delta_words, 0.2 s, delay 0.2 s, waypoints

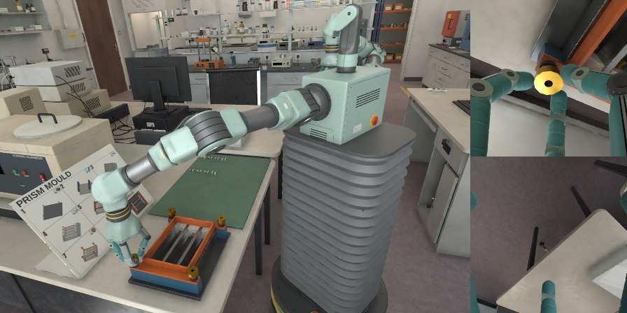R 441 319 1379, 0 100 0, -99 0 12, 142, tips 0 -82 147, 71 41 147, -71 41 147. L -331 598 591, 0 100 1, 76 -1 65, 28, tips 0 22 145, 14 -18 144, -21 1 144. Base. Camera 692, -3 44 90, 100 6 0

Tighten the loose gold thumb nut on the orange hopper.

R right 1 tipaway 0 L right 18 up 57 away 18 ccw 7 open 46t500524501i524495502m481478502 B500500500
